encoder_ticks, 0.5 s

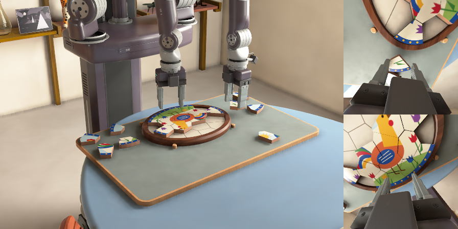R joints -40 15 57 99 1 9 62, 276 -10 68, 0 0 -100, -38 -92 0, 60. L joints 0 43 17 116 2 4 -96, 380 189 62, 0 0 -100, -100 7 0, 59. Torso joints 682. Base. Camera 1406 -833 688, -73 53 -43, 59 81 0
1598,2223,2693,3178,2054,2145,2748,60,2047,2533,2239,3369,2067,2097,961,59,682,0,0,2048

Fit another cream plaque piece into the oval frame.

1893,2126,2751,3284,2069,2076,2007,63,1871,2523,2195,3400,2074,2121,1593,50,682,0,0,2048
